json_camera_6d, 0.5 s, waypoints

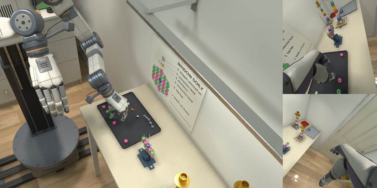R -249 7 786, -6 67 74, 47 67 -57, 96, tips 15 -12 123, 21 106 124, 4 106 125, -13 107 122, -28 104 102. L -110 112 1242, -6 67 74, -90 -35 25, 13, tips 15 -27 124, 15 -66 126, 6 -43 74, -10 -40 66, -22 -39 60. Camera 1095, 6 -67 -74
{"right": {"position": [-0.249, 0.007, 0.786], "rotation": [0.880, -0.318, 0.353, 0.472, 0.671, -0.571], "gripper": 0.096, "thumb": [0.015, -0.012, 0.123], "index": [0.021, 0.106, 0.124], "middle": [0.004, 0.106, 0.125], "ring": [-0.013, 0.107, 0.122], "little": [-0.028, 0.104, 0.102]}, "left": {"position": [-0.110, 0.112, 1.242], "rotation": [-0.423, 0.654, -0.627, -0.905, -0.347, 0.248], "gripper": 0.013, "thumb": [0.015, -0.027, 0.124], "index": [0.015, -0.066, 0.126], "middle": [0.006, -0.043, 0.074], "ring": [-0.010, -0.040, 0.066], "little": [-0.022, -0.039, 0.060]}}

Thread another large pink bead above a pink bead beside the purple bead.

{"right": {"position": [-0.249, 0.007, 0.786], "rotation": [0.880, -0.318, 0.353, 0.472, 0.671, -0.572], "gripper": 0.096, "thumb": [0.015, -0.012, 0.123], "index": [0.021, 0.106, 0.124], "middle": [0.004, 0.106, 0.125], "ring": [-0.013, 0.107, 0.122], "little": [-0.028, 0.104, 0.102]}, "left": {"position": [-0.134, 0.125, 1.293], "rotation": [-0.438, 0.648, -0.623, -0.897, -0.358, 0.259], "gripper": 0.013, "thumb": [0.015, -0.027, 0.124], "index": [0.015, -0.066, 0.126], "middle": [0.006, -0.043, 0.074], "ring": [-0.010, -0.040, 0.066], "little": [-0.021, -0.039, 0.060]}}
